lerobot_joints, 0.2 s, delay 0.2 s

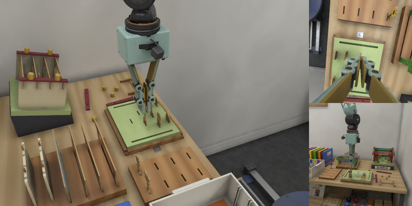R joints 31 49 108 3 23 57, 671 -372 125, 0 2 -100, 100 0 0, 2. Torso joints 237. Base. Camera 921 273 639, -32 -74 -59, -92 40 1
{"j1.pos": 30.6, "j2.pos": 48.8, "j3.pos": 108.2, "j4.pos": 2.8, "j5.pos": 23.4, "j6.pos": 56.8, "grip.pos": 1, "t1.pos": 237.0, "forward.pos": 0.0, "left.pos": 0.0, "turn_left.pos": 0.0}

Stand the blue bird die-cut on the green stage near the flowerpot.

{"j1.pos": 35.5, "j2.pos": 50.8, "j3.pos": 103.9, "j4.pos": 0.7, "j5.pos": 25.3, "j6.pos": 53.8, "grip.pos": 0, "t1.pos": 237.0, "forward.pos": 0.0, "left.pos": 0.0, "turn_left.pos": 0.0}
